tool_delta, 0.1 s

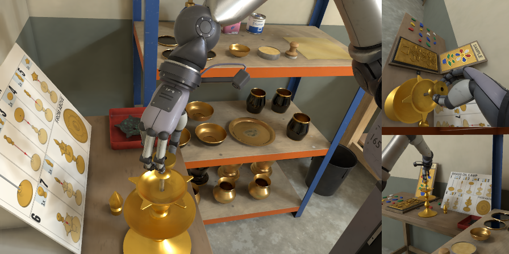R -8 328 353, 0 100 0, -46 0 -89, 29, tips 14 19 104, 21 61 105, 5 61 105, -9 36 47. Base. Camera 578, 6 60 80, 99 -10 0

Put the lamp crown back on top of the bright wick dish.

R500500504500500500485t500520494i498488497m500490497r500500500 B500500500
